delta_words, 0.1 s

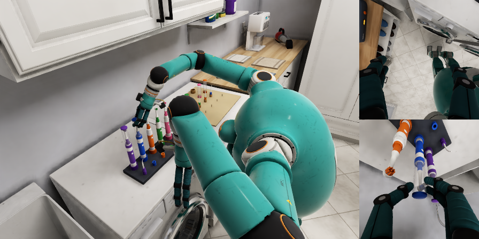R -228 528 794, -52 84 -12, 24 2 -97, 21, tips 0 -20 146, 12 18 147, -12 19 147. L -11 495 424, 0 100 -1, 27 1 96, 126, tips 0 75 145, 12 -74 147, -12 -74 147. Base. Camera 772, -4 55 83, 100 7 0

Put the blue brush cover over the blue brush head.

R down 4 close 15t500507498i500494498m500495499 L right 0 B500500500
